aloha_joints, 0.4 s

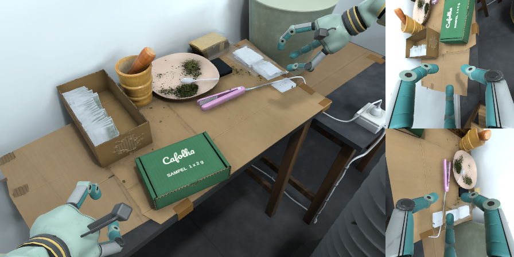R joints 48 28 -41 128 77 -116 132, 534 -81 190, 63 34 -70, 72 -58 37, 51, tips 0 -34 147, 29 17 146, -29 17 147. L joints 9 62 21 86 126 -105 44, 466 524 170, 53 -47 -71, -84 -41 -36, 51, tips 0 33 147, 29 -17 147, -29 -17 147. Torso joints 326. Base. Camera 179 539 619, 54 -43 -72, -64 -77 -2
[0.158, 1.078, 0.372, 1.509, 2.192, -1.834, 0.770, 0.36, 0.000, 0.033, 0.147, 0.029, -0.017, 0.147, -0.029, -0.017, 0.147, 0.836, 0.483, -0.711, 2.227, 1.347, -2.032, 2.311, 0.36, 0.000, -0.034, 0.147, 0.029, 0.017, 0.146, -0.029, 0.017, 0.147, 0.326, 0.000, 0.000, 0.000]

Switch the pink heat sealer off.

[0.159, 1.077, 0.372, 1.508, 2.191, -1.834, 0.770, 0.36, 0.000, 0.033, 0.147, 0.029, -0.017, 0.147, -0.028, -0.016, 0.147, 0.838, 0.485, -0.711, 2.236, 1.356, -2.044, 2.345, 0.36, 0.000, -0.034, 0.147, 0.029, 0.017, 0.146, -0.029, 0.017, 0.147, 0.326, 0.000, 0.000, 0.000]
